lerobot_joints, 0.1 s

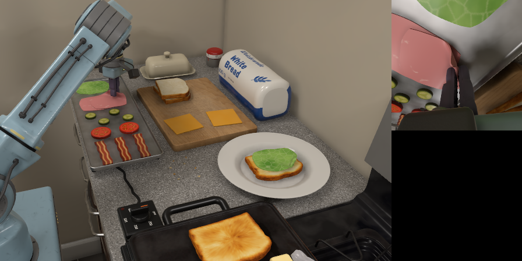R joints -29 55 50 77 -64 82 -74, 406 490 39, -4 -3 -100, 74 67 -5, 4. Torso joints 524. Base. Camera 226 -695 626, 30 80 -52, 94 -35 1
{"j1.pos": -28.8, "j2.pos": 55.2, "j3.pos": 49.8, "j4.pos": 77.3, "j5.pos": -64.1, "j6.pos": 81.9, "j7.pos": -73.7, "grip.pos": 5, "t1.pos": 523.7, "forward.pos": 0.0, "left.pos": 0.0, "turn_left.pos": 0.0}

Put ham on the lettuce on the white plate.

{"j1.pos": -28.7, "j2.pos": 52.8, "j3.pos": 50.2, "j4.pos": 76.8, "j5.pos": -63.1, "j6.pos": 84.5, "j7.pos": -75.7, "grip.pos": 8, "t1.pos": 523.9, "forward.pos": 0.0, "left.pos": -0.2, "turn_left.pos": 0.0}
